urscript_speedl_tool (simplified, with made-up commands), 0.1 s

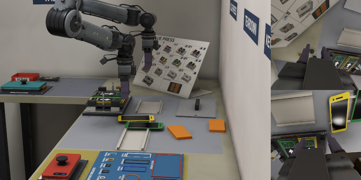R -47 471 1770, 0 100 0, -3 0 -100, 75. L 56 413 2070, 0 100 0, -13 0 -99, 42. Base. Camera 556, 0 25 97, 100 1 0

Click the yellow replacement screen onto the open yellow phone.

right: speedl(in_tool([0.110, 0.217, 0.031, 0.02, -0.01, -0.08]), a=5)
right: rq_move(52)
left: speedl(in_tool([0.000, 0.000, 0.000, 0.00, 0.00, 0.00]), a=5)
left: rq_move(142)
set_base([0.000, 0.000, 0.00])
